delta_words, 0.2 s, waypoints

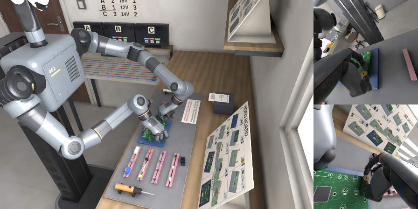R -42 812 764, 0 100 -1, 76 0 -65, 6, tips 17 29 108, 25 60 109, 6 45 63, -14 43 57. L -4 813 907, -1 100 -1, 97 1 24, 4, tips 18 -30 108, 25 -58 109, 6 -45 64, -14 -43 56. Base. Camera 1653, -4 61 79, 100 6 0

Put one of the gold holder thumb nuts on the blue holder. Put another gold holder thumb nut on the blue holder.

R up 1 near 1 ccw 2 open 1t500499500i500501500m500500500r500499500 L up 2 near 6 ccw 2 open 1t500502500i500499500m500500500r500500500 B500500500
